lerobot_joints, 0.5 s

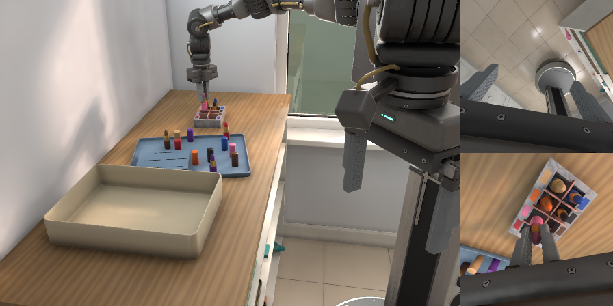R joints 79 82 -106 53 -67 15 -39, 306 -791 963, 0 0 -100, -97 -22 0, 15. L joints 132 35 -134 83 -78 35 128, 562 394 1259, 0 0 -100, 0 -100 0, 110. Torso joints 865. Base. Camera 868 658 1519, -37 -81 -46, -90 43 -3
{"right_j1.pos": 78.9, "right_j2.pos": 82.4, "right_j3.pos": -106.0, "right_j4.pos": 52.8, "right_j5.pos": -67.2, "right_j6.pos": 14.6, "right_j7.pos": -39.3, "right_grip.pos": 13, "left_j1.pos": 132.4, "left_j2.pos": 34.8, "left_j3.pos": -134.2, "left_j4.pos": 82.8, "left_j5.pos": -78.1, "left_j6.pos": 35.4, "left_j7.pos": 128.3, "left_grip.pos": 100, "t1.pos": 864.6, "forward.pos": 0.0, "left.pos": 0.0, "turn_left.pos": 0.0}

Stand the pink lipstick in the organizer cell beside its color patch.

{"right_j1.pos": 69.8, "right_j2.pos": 79.1, "right_j3.pos": -107.2, "right_j4.pos": 50.2, "right_j5.pos": -57.7, "right_j6.pos": 19.5, "right_j7.pos": -35.6, "right_grip.pos": 8, "left_j1.pos": 132.4, "left_j2.pos": 34.9, "left_j3.pos": -134.2, "left_j4.pos": 82.9, "left_j5.pos": -78.1, "left_j6.pos": 35.4, "left_j7.pos": 128.3, "left_grip.pos": 100, "t1.pos": 864.7, "forward.pos": 0.1, "left.pos": 0.0, "turn_left.pos": 0.0}
